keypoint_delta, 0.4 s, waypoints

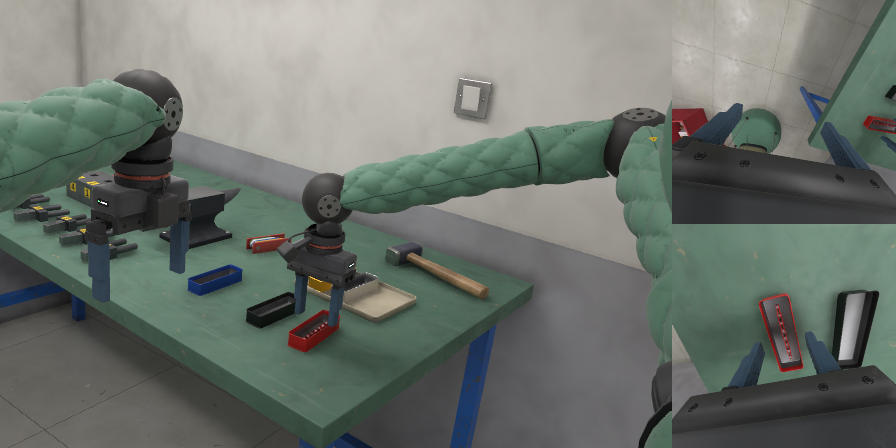R 18 493 989, 0 100 0, -86 0 50, 58. L -209 329 714, 0 100 0, 53 0 85, 110. Camera 540, 3 31 95, 99 -11 0

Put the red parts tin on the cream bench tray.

R500527501499501499499500499 L500500500500500500500500500
